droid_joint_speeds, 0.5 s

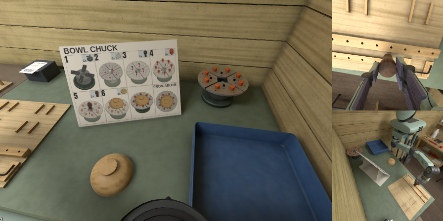R joints -86 104 83 39 86 105 46, 500 620 954, 0 0 -100, -1 -100 0, 36. Torso joints 596. Base. Head -2 45. Camera 237 -3 1329, 71 -2 -71, -3 -100 0

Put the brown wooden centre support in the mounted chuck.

[-0.23, 0.13, -0.21, 0.86, -0.25, 0.14, -0.71, 0.78, 0.000, 0.000, 0.000, 0.000, 0.00, 0.00]
